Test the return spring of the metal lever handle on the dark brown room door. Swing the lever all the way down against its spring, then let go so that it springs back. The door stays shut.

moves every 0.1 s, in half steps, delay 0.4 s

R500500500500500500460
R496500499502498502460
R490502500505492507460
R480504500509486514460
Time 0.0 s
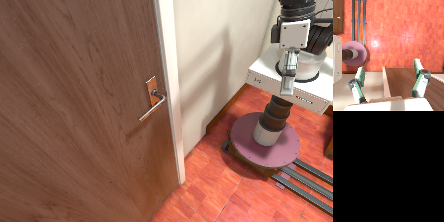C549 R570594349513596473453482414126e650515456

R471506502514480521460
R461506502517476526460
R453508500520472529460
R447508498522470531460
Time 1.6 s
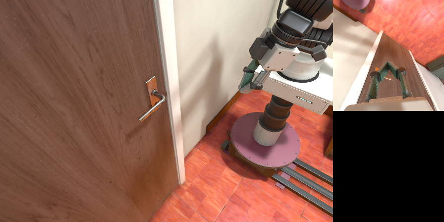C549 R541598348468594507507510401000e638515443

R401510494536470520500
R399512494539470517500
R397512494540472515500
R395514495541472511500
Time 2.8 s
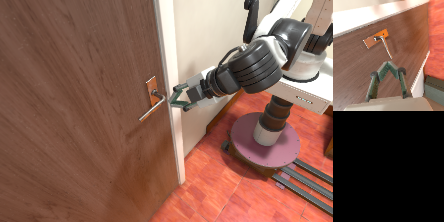C549 R492604346435567535541570441000e614524416

R460524514523484489500
R475518509516490491500
R487510505
hold
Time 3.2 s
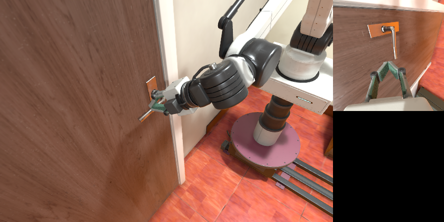C549 R479609348433563540551578464000e605530409

hold
hold
R500500502
R486508507
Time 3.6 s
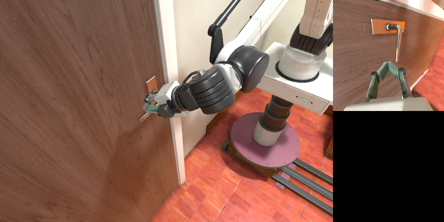C549 R474612349434562542557578474000e601532407

R472516516
R458526521
R454532525
R454536525
R456542523500498502500
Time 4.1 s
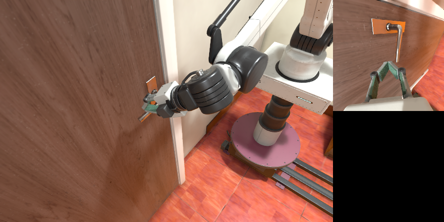C549 R473612350434562542557578474000e600532407

R466546515503496503500
R475550509512494503500
R485550501522490503500
R492550498532486503500
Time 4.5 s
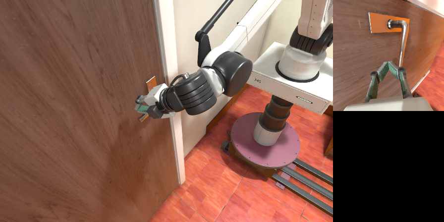C549 R466618354434562542557578474000e596535407

R498550498536482502500
R502556500539480500500
R505558505539478498500
R508560508538478496500
